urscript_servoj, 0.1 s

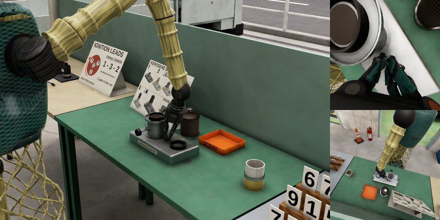R joints 122 10 -16 112 58 -30 80, 609 -356 83, -3 30 -95, 45 -85 -28, 12. Torso joints 800. Base. Camera -748 -1468 909, 71 59 -37, 64 -77 0
servoj([2.1218, 0.1732, -0.2873, 1.9479, 1.0081, -0.5254, 1.3904])
rq_move(229)
set_torso([0.800])
set_base([0.000, 0.000, 0.0000])

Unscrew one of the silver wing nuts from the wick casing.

servoj([2.1245, 0.1823, -0.2824, 1.9460, 0.9935, -0.5223, 1.3633])
set_base([0.000, 0.000, -0.0001])
